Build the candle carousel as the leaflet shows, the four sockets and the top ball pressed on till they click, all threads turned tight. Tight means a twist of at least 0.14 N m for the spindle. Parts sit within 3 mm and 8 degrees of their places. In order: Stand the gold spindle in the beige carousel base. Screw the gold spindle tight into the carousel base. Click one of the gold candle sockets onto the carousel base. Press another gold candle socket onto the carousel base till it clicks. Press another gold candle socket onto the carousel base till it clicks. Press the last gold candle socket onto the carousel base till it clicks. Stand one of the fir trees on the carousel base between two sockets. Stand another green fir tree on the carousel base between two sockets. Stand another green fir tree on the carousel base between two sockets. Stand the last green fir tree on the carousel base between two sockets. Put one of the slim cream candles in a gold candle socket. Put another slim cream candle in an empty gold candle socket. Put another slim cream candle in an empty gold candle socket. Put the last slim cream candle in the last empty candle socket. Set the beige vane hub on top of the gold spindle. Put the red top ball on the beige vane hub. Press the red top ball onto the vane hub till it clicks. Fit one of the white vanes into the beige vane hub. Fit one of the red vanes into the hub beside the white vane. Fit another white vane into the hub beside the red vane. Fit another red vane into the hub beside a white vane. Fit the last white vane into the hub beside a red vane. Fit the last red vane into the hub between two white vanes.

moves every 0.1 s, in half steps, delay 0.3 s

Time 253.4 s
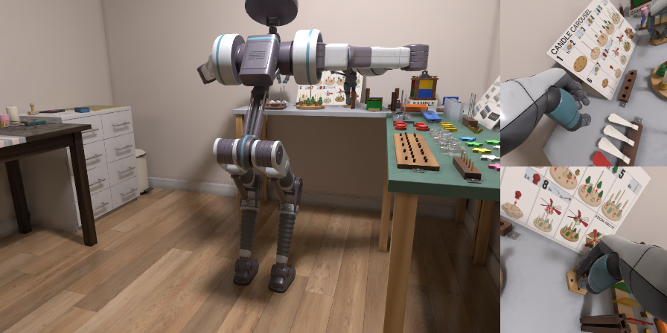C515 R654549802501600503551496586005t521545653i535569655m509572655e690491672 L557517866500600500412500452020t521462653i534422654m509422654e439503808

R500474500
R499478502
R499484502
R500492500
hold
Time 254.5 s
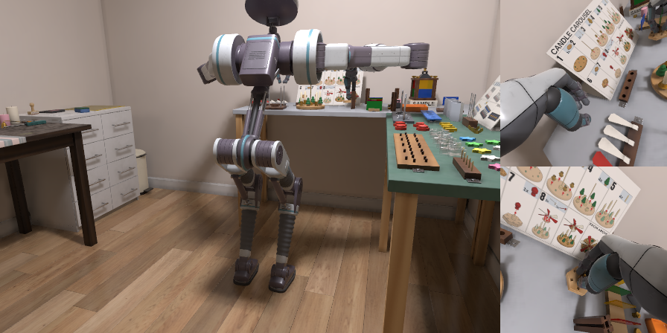C515 R654541803501600503551496586005t521545653i534569655m509572655e690489672 L557517866500600500412500452020t521462653i533422654m509422654e439503808

R456420498502496501500
R448410495
R444406496501498503500
R443406498501498503500e493464529
R443404498501496503500t501512496i498494498m499494497e490458532
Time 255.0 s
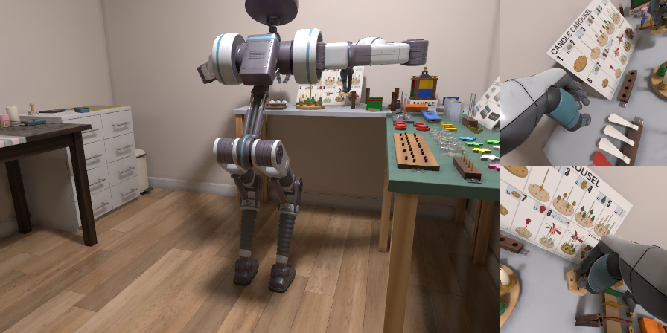C515 R647528802501600504549496587005t521545653i534569655m509572654e689484675 L557517866500600500412500452020t521462653i534422654m509422654e439502808

R443406498t501514496i498493498m499493497e488458532
R439410496501498503500e486458537
R433426496501498503500t501511496e485462539
R424440497501496503500t501509497i499494498m500494497e483468545
R416456496e478466552
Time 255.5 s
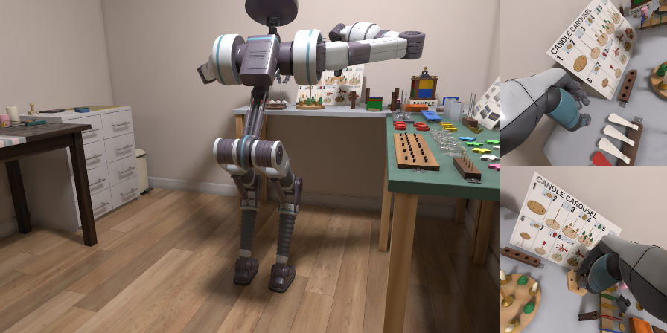C515 R632504801500600506547495588005t521545653i534569655m508572654e687475682 L557517866500600500412500452020t521462653i534422654m509422654e439503808

R406476494500496500500m500495498e477470555
R401490494502496501500e476478557
R410502495t501511497i498494498m500494498e477484553
R425510495t501513496i498493498m500494497e480488546
R446516496499498502500t501514496m500493497e482494536
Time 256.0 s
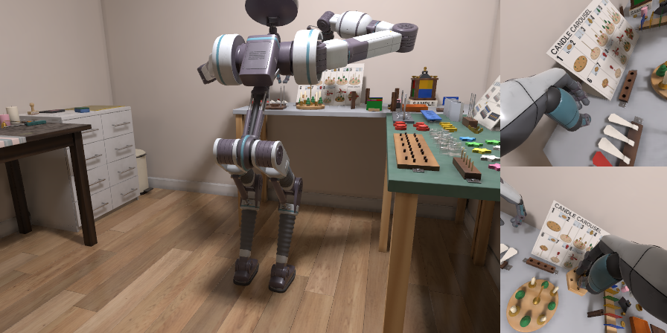C515 R612490800498600507545494589004t522545653i535569655m508572654e682466694 L557518866500600500412500452020t521462653i534422654m509422654e439503808

R462518498t501512496m500494497
R481516499t501510497i498494498
R494514500t501509497i498495498m500495498
R500508500
hold
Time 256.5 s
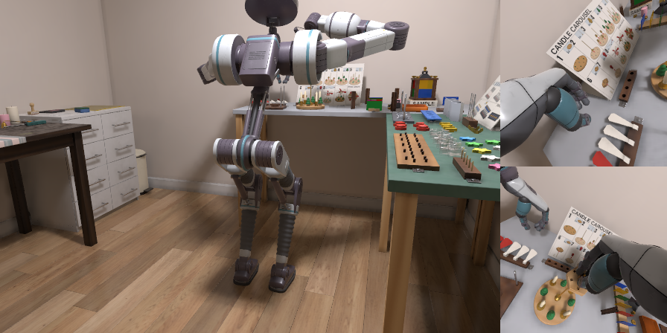C515 R595493799497600508544494590004t522545653i534569655m508572654e678464705 L557518866500600500412500452020t521462653i534422654m509422654e439503808

hold
R500500500
R500504500502500501500
R500508500
R501512503503500499500
R499512502
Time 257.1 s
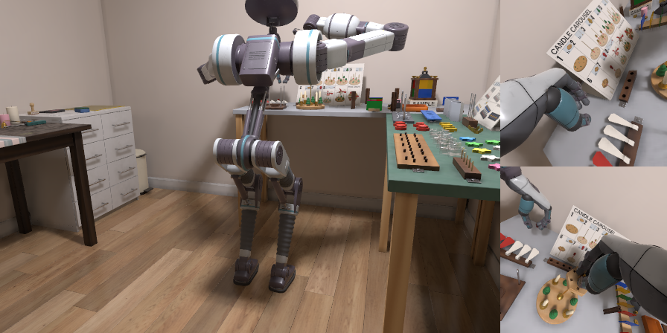C515 R594495799497600508544494590005t521545653i534569655m509572654e677465706 L557517866500600500412500452020t521462653i534422654m509422654e439503808

R499510502
R500506500
R500504500
R500506500
R500506500
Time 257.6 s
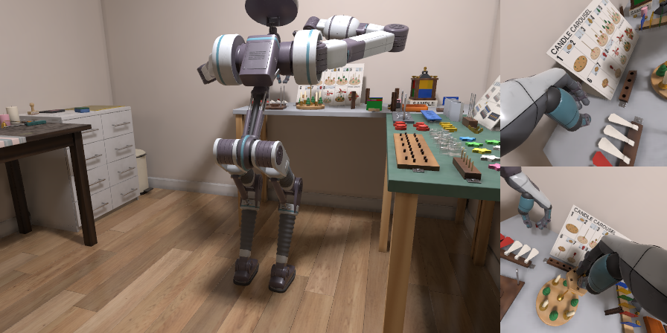C515 R594497799497600509544493590005t521545653i534569655m509572654e678466706 L557518866500600500412500452020t521462653i534422654m509422654e439503808

R500506500
R500506500
R500510500
R500510500
R500510500
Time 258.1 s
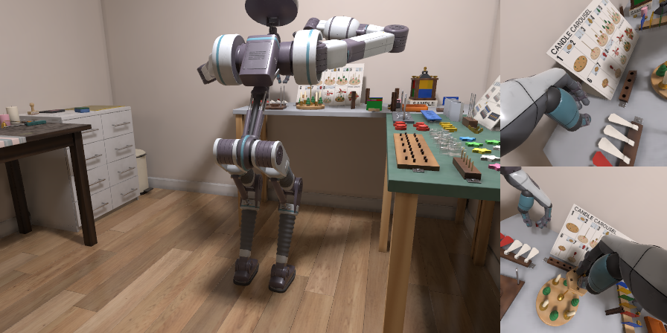C515 R594498799497600509544493590005t521545653i534569655m509572654e678467706 L557517866500600500412500452020t521462653i534422654m509422654e439503808

R500510500
R500510500
R500510500
R500510500
R500510500e501500498
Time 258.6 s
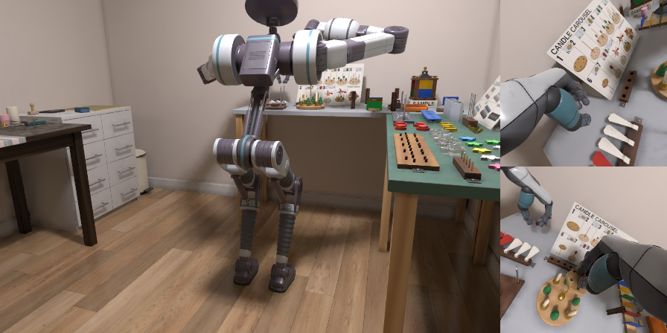C515 R594501799497600509544493590005t521545653i534569655m509572654e678468706 L557517866500600500412500452020t521462653i534422654m509422654e439503808

R500510500e501500498
R500510500e501500498
R500512500t500509497
R500506500
hold
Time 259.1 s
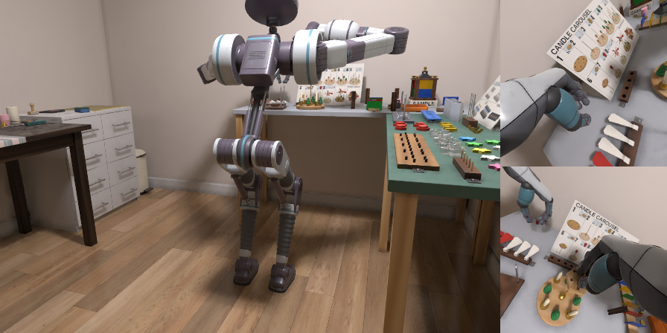C515 R594503800497600509544493590005t521545653i534569655m509572654e678469706 L557517866500600500412500452020t521462653i533422654m509422654e439503808

R500500500t500512497i499494498m500494497
Rt500511497
hold
hold
hold
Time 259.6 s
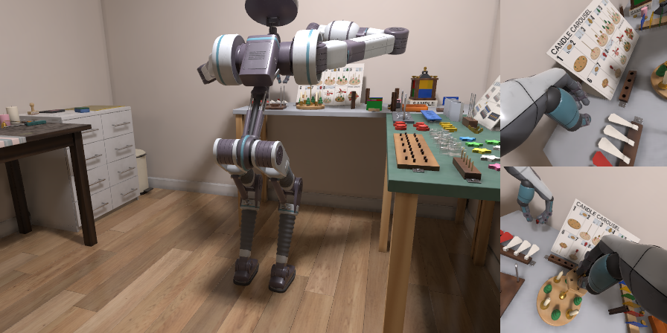C515 R594505799497600509544493590004t521545653i534569655m509572654e679469705 L557517866500600500412500452020t521462653i534422654m509422654e439503808

hold
Rt500507498i499496499m500496498 Lt500502500i500497500m500497500
Rt500501500i500499500m500499500
Rt500499500i500501500m500501500 Lt500502500i500498500
hold
Rt500499500i500501500m500501500
Ri500501500m500501500
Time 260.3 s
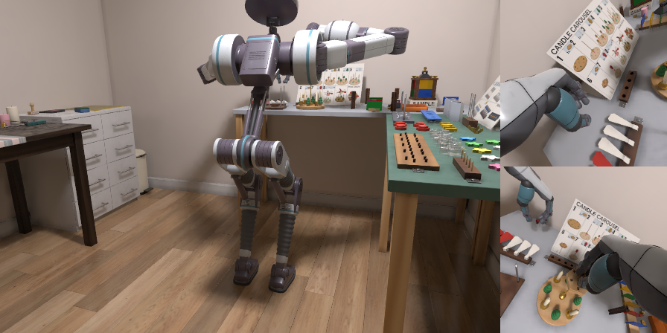C515 R594504799497600509544493590006t521544653i535569656m509572655e679469705 L557517866500600500412500452024t521464653i534419654m509419654e439503808

Rt500496500i500505500m500505500
R500500500t500492500i499512500m500509500
R500494500t500491500i499512499m500509500
R500486500t500496500i499506499m500504500
R500476500m500499500
R503470499i500499500 L499500502
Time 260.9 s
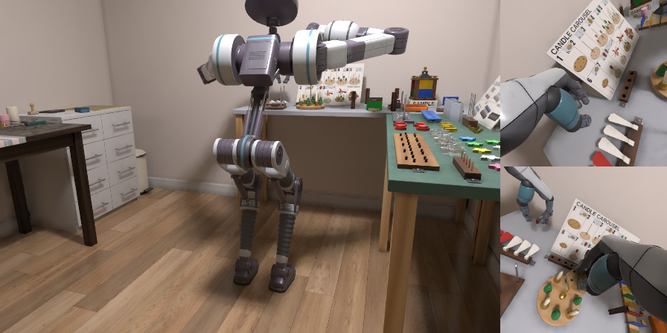C515 R594505799497600509544493590016t521540653i535575655m509578654e679469705 L557517866500600500412500452025t521465653i534419654m509419654e439503808

R511466498500498500500i500499500 L499502513502504501500
R524468499500494500500i500499500 L498506527506510500500
R546474498498488499500 L498510544509516499500
R563482496496482499500e525506439 L497514559511522500500
R583488495496476499500 L497518574515526501500
